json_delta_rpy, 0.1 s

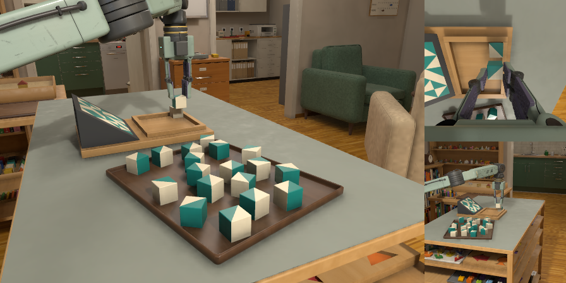R 765 341 102, 0 0 -100, 100 -1 0, 31. Base. Camera 472 -538 272, 38 86 -33, 91 -41 -2

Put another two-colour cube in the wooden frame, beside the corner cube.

{"arm": {"position": {"x": 0.0, "y": 0.1, "z": -3.1}, "grip": 0.23}}
